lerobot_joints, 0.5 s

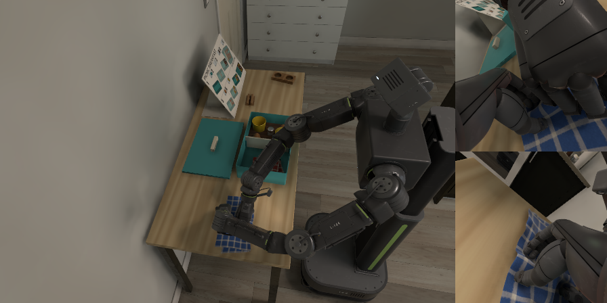R joints 68 -8 -93 50 91 -41 -30, 510 198 13, 1 2 -100, 15 99 2, 28, tips 12 9 104, 17 50 106, 4 50 106, -11 49 102, -24 50 92. L joints 57 33 -61 56 98 -64 -70, 599 189 13, 1 -2 -100, -23 97 -3, 27, tips 13 -11 104, 17 -51 106, 4 -50 105, -11 -47 103, -23 -48 92. Torso joints 720. Base. Camera 388 784 1229, 18 -61 -77, -98 -20 -7
{"right_j1.pos": 67.9, "right_j2.pos": -8.4, "right_j3.pos": -93.4, "right_j4.pos": 50.2, "right_j5.pos": 91.3, "right_j6.pos": -41.1, "right_j7.pos": -30.0, "right_grip.pos": 35, "right_thumb_x.pos": 12.3, "right_thumb_y.pos": 9.3, "right_thumb_z.pos": 104.4, "right_index_x.pos": 17.3, "right_index_y.pos": 49.9, "right_index_z.pos": 105.9, "right_middle_x.pos": 3.6, "right_middle_y.pos": 50.2, "right_middle_z.pos": 105.6, "right_ring_x.pos": -10.8, "right_ring_y.pos": 49.1, "right_ring_z.pos": 102.2, "right_little_x.pos": -23.6, "right_little_y.pos": 49.7, "right_little_z.pos": 91.7, "left_j1.pos": 56.8, "left_j2.pos": 32.6, "left_j3.pos": -61.1, "left_j4.pos": 55.7, "left_j5.pos": 98.1, "left_j6.pos": -64.4, "left_j7.pos": -69.7, "left_grip.pos": 33, "left_thumb_x.pos": 13.2, "left_thumb_y.pos": -11.1, "left_thumb_z.pos": 104.1, "left_index_x.pos": 17.3, "left_index_y.pos": -51.2, "left_index_z.pos": 106.1, "left_middle_x.pos": 3.5, "left_middle_y.pos": -49.8, "left_middle_z.pos": 105.4, "left_ring_x.pos": -10.8, "left_ring_y.pos": -47.3, "left_ring_z.pos": 102.6, "left_little_x.pos": -23.2, "left_little_y.pos": -48.5, "left_little_z.pos": 91.6, "t1.pos": 719.9, "forward.pos": 0.0, "left.pos": 0.0, "turn_left.pos": 0.0}

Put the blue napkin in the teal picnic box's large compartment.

{"right_j1.pos": 67.5, "right_j2.pos": -8.5, "right_j3.pos": -93.3, "right_j4.pos": 49.6, "right_j5.pos": 91.5, "right_j6.pos": -41.1, "right_j7.pos": -30.8, "right_grip.pos": 24, "right_thumb_x.pos": 12.2, "right_thumb_y.pos": 11.2, "right_thumb_z.pos": 104.5, "right_index_x.pos": 17.4, "right_index_y.pos": 45.0, "right_index_z.pos": 105.4, "right_middle_x.pos": 3.5, "right_middle_y.pos": 40.1, "right_middle_z.pos": 105.1, "right_ring_x.pos": -10.9, "right_ring_y.pos": 38.5, "right_ring_z.pos": 102.3, "right_little_x.pos": -23.4, "right_little_y.pos": 40.0, "right_little_z.pos": 91.8, "left_j1.pos": 56.7, "left_j2.pos": 32.3, "left_j3.pos": -61.2, "left_j4.pos": 54.9, "left_j5.pos": 98.0, "left_j6.pos": -64.4, "left_j7.pos": -70.2, "left_grip.pos": 20, "left_thumb_x.pos": 13.1, "left_thumb_y.pos": -11.3, "left_thumb_z.pos": 104.1, "left_index_x.pos": 17.4, "left_index_y.pos": -38.5, "left_index_z.pos": 104.6, "left_middle_x.pos": 3.6, "left_middle_y.pos": -40.1, "left_middle_z.pos": 105.4, "left_ring_x.pos": -10.8, "left_ring_y.pos": -38.5, "left_ring_z.pos": 101.7, "left_little_x.pos": -23.3, "left_little_y.pos": -40.3, "left_little_z.pos": 91.7, "t1.pos": 719.3, "forward.pos": -0.2, "left.pos": 0.1, "turn_left.pos": 0.0}
